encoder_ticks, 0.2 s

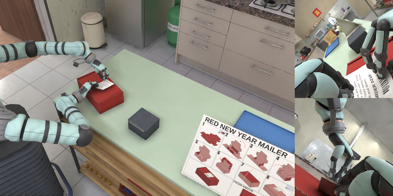R joints 63 41 -82 112 119 91 -94, 546 -33 108, 76 27 -59, 62 -3 79, 0, tips 12 35 104, 17 42 105, 4 48 104. L joints 73 31 -51 72 97 -59 -3, 612 -16 119, 9 -18 -98, -45 87 -20, 0, tips 12 -35 104, 18 -42 106, 4 -42 105. Torso joints 233. Base. Camera 129 -1053 1102, 43 56 -71, 80 -60 1
2769,2511,1110,3323,3402,3087,979,0,12,35,104,17,42,105,4,48,104,2878,2397,1470,2864,3146,1374,2019,0,12,-35,104,18,-42,106,4,-42,105,233,0,0,2048

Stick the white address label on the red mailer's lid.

2767,2503,1114,3322,3398,3101,966,0,15,43,101,17,36,103,4,46,103,2867,2364,1459,2840,3113,1405,2008,0,13,-39,103,18,-40,105,4,-42,105,234,0,0,2048
